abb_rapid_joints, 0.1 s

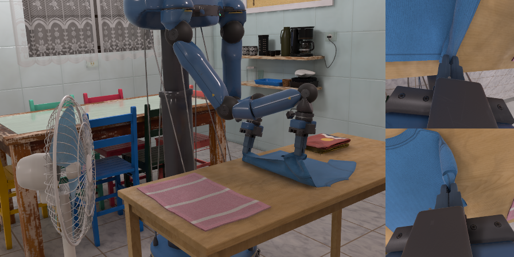R joints -11 29 80 -9 -114 29, 574 -147 896, -6 -15 -99, -35 -92 17, 6. L joints -38 -9 116 18 -100 23, 288 -36 836, -11 -31 -94, -31 -89 33, 5. Torso joints 687. Base. Camera 1145 -1603 1348, -58 79 -22, 81 58 -4
T_ROB_R: MoveAbsJ [-11.5,28.5,80.0,-8.7,-113.6,29.3], vmax, fine, tool0;
T_ROB_R: g_MoveTo 5.5;
T_ROB_L: MoveAbsJ [-38.1,-8.8,116.2,18.5,-100.3,23.2], vmax, fine, tool0;
T_ROB_L: g_MoveTo 5.0;
Set_torso [687.3];
Set_base [0.0,0.0,0.0];

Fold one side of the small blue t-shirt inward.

T_ROB_R: MoveAbsJ [-16.0,32.0,73.4,-10.8,-111.1,26.6], vmax, fine, tool0;
T_ROB_R: g_MoveTo 7.1;
T_ROB_L: MoveAbsJ [-33.0,-10.1,116.5,22.8,-99.8,18.8], vmax, fine, tool0;
T_ROB_L: g_MoveTo 6.4;
